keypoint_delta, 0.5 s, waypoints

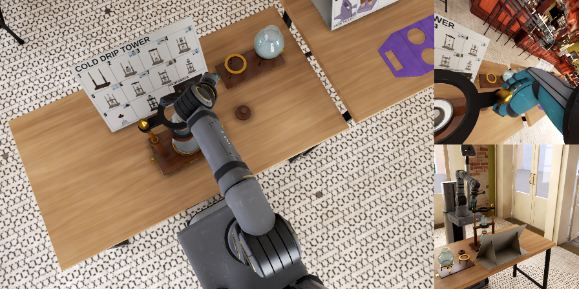R -22 836 347, 0 100 -1, 34 1 94, 35, tips 13 16 104, 18 63 105, 3 64 106. Base. Camera 1210, 0 97 24, 100 0 0

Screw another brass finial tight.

R503499498547501504448499502t500500500i500499501m500500499
